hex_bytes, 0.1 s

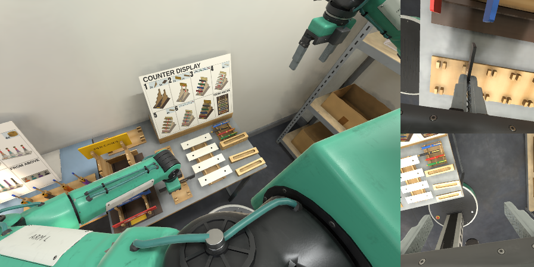R 352 325 494, 0 100 0, 92 0 39, 110. L -80 738 234, 0 100 1, -44 -1 90, 3. Base. Camera 1580, 4 83 55, 100 -5 0

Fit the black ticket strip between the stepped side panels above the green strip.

8008008008008008000008328236F2800800800FFF800800800
